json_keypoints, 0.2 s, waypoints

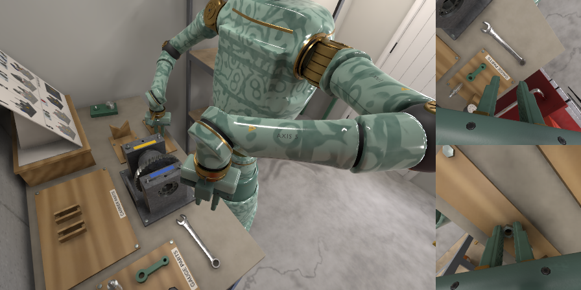R 315 -265 820, 0 0 -100, 86 -50 0, 16. L 422 291 1077, 0 -1 -100, -60 80 0, 27. Base. Camera 588 489 1501, -48 -55 -68, -81 57 11
{"right": {"points": [314.3, -264.5, 940.1, 299.3, -255.5, 820.0, 330.3, -273.6, 820.1]}, "left": {"points": [422.2, 291.5, 1196.9, 407.7, 309.6, 1076.8, 435.8, 271.9, 1077.0]}, "base": [0.0, 0.0, 0.000]}

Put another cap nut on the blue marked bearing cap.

{"right": {"points": [314.0, -264.4, 940.2, 306.4, -259.5, 820.1, 323.7, -269.6, 820.3]}, "left": {"points": [422.6, 291.4, 1196.9, 408.1, 309.4, 1076.8, 436.1, 271.7, 1076.9]}}
